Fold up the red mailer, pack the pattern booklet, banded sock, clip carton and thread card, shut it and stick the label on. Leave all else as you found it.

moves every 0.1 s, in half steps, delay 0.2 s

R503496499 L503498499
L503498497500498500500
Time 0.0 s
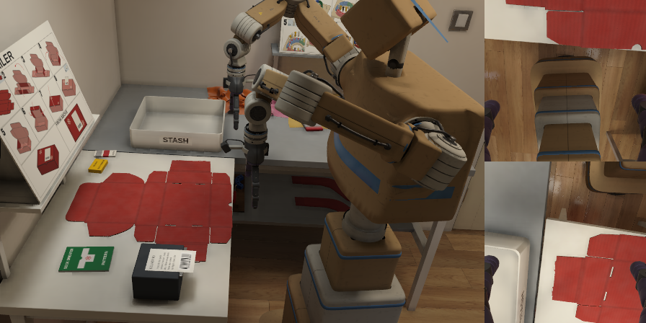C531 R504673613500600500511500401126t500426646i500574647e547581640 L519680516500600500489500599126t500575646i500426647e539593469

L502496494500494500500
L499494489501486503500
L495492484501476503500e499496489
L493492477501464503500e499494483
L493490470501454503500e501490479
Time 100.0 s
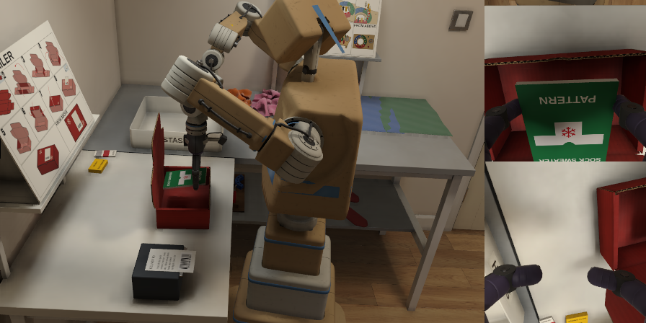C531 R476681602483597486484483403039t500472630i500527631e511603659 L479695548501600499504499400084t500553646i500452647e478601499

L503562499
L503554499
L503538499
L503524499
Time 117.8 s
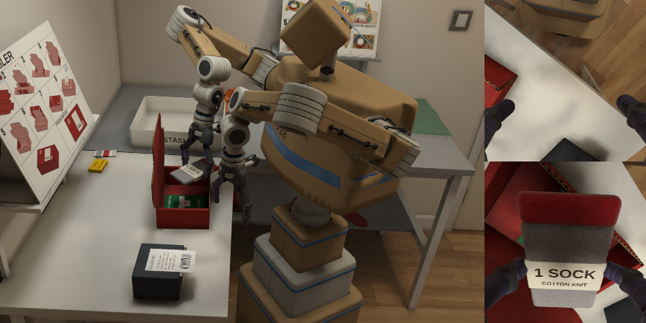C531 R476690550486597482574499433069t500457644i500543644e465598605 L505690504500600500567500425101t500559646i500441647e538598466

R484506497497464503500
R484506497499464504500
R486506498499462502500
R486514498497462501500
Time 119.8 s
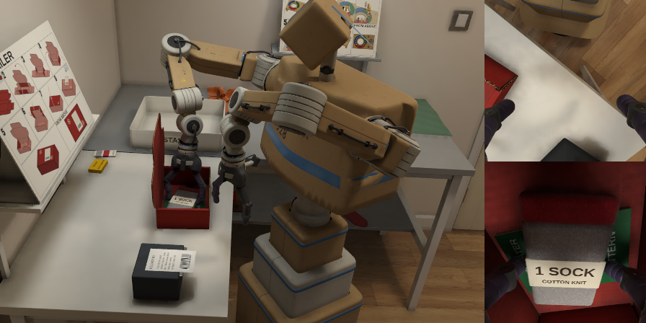C531 R469715548495597474598500480078t500452646i500547646e457620610 L505690504500600500567500425101t500559646i500441647e538598466

Ri500501500
hold
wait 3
R503450499
R506404502502502501500t500501500i500498500
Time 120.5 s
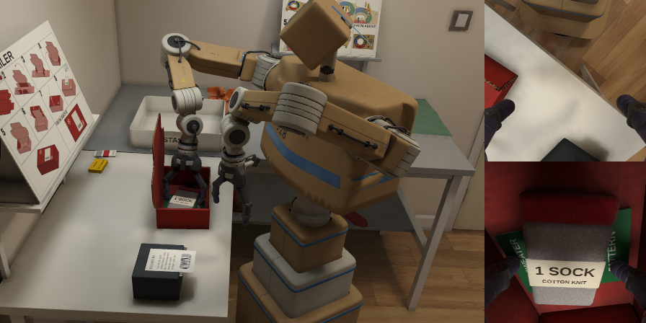C531 R469715548495597474598500480090t500446646i500553646e457620610 L505690504500600500567500425101t500559646i500441647e538598466

R516388516504508499500t500506500i500491500e523420520
R525396533509516497500t500501500i500498500e528420524
R533426553512526496500t500508500i500489500
R532454569515532494500t500499500i500502500
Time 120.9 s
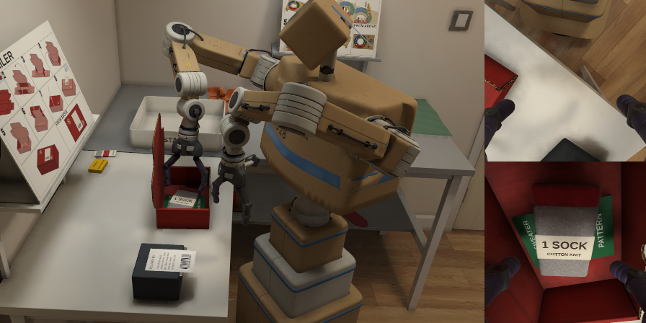C531 R471698551494597476597500476083t500449646i500549646e462605615 L505690504500600500567500425101t500559646i500441647e538598466

R511472582515536494500t500499500
R485480590510538495500
R462486595508538496500
R449490599506540496500e523522596
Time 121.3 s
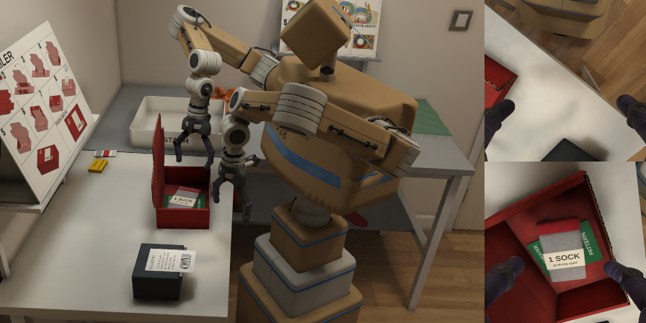C531 R474689566493599486589500454082t500450646i500549647e466600627 L505690504500600500567500425101t500559646i500441647e538598466

R442490599506540496500
R443490597506540496500
R442490599507540498500e534522570
R441492596506540500500e532518557
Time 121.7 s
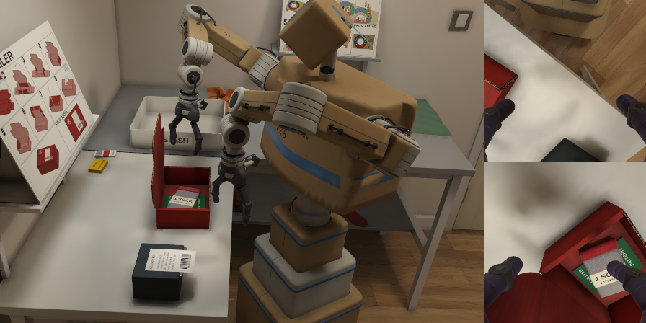C531 R464687584493599490575498434084t500449646i500550646e470604642 L505690504500600500567500425101t500559646i500441647e538598466

R434496579503538503500e521522538
R426504560502538507500e506522519
R415516529499538515500e493510496
R407524501499536521500e480504479
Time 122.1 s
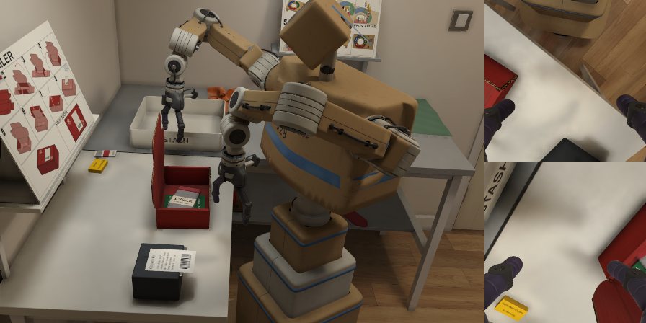C531 R449686605492599494551499414084t500449646i500550646e477611656 L505690504500600500567500425101t500559646i500441647e538598466

R407528482498532525500
R406530473497532528500
R404530471494530530500
R402530470494530530500e464526455
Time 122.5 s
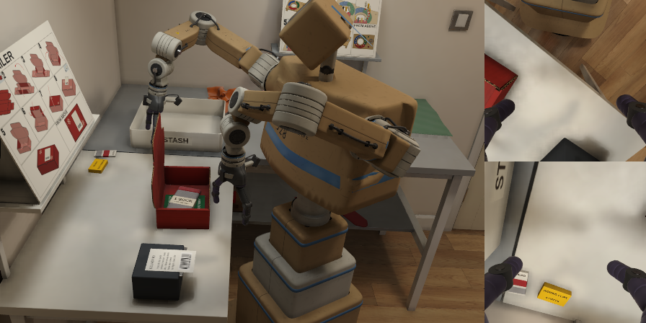C531 R432691605480598496530502405084t500449646i500550646e473612652 L505690504500600500567500425101t500559646i500441647e538598466

R404530471494530530500e464534450
R406534471493530527500
R413542476494524523500
R422550481496520520500
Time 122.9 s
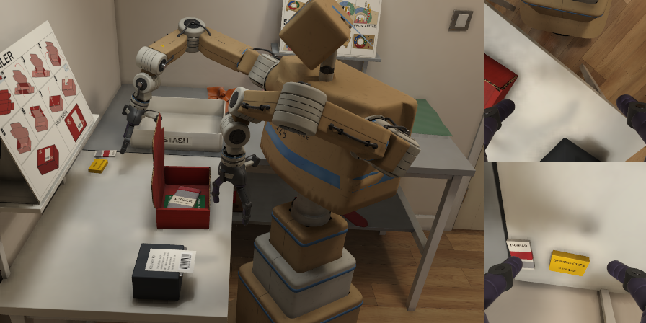C531 R408699599460592500506503400084t500449646i500550646e464617639 L505690504500600500567500425101t500559646i500441647e538598466

R446548491e479546462
R467540498
R487520500
hold
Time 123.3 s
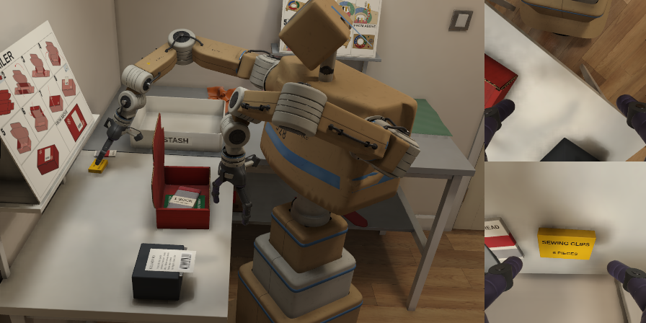C531 R395708596452588503494500400084t500449646i500550646e460623632 L505690504500600500567500425101t500559646i500441647e538597466

hold
hold
hold
hold
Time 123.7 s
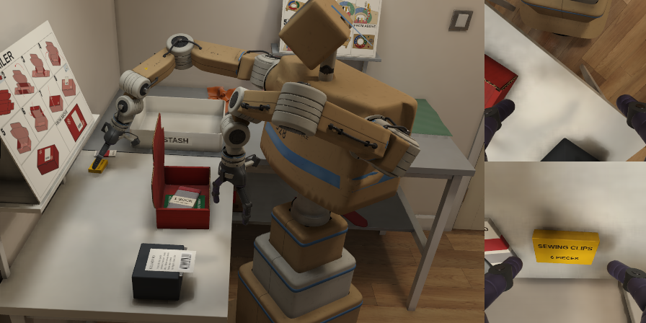C531 R393711596451587503494500400084t500449646i500550646e460626631 L505690504500600500567500425101t500559646i500441647e538597466

hold
hold
R503496499
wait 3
R494510500
R487522500
R490524499
R498520499
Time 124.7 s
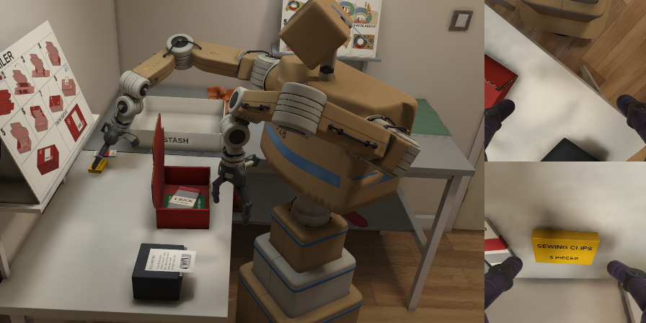C531 R391713595451587503494500400084t500449646i500550646e459627629 L505690504500600500567500425101t500559646i500441647e538597466

R503512499
R504506499
hold
R502500501
